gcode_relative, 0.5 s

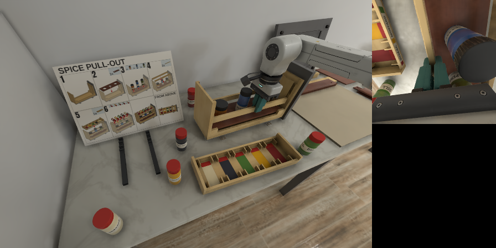R 866 -265 106, 0 -1 -100, 100 1 0, 9. Base. Head -20 46. Camera 518 167 502, 65 -24 -72, -34 -94 0

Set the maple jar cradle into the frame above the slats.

G91 G1 X0.0 Y0.0 Z0.0 A0.0 B0.0 C0.0 S19.0
